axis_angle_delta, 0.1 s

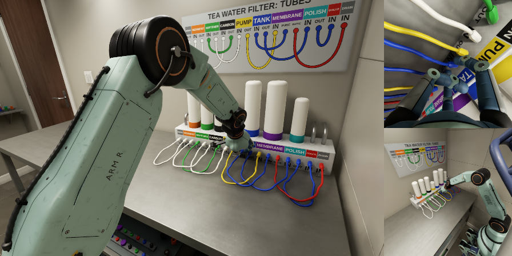R 642 -50 48, 59 3 -81, 81 4 59, 32, tips 0 29 102, 19 10 146, -19 10 146. Base. Camera -52 -248 430, 80 49 -35, 50 -86 -6

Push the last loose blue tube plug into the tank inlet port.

position: -0.9 0.0 1.2; gripper: 3.2; thumb: 0.0 0.0 0.1; index: 0.0 0.0 0.0; middle: 0.0 0.0 0.0
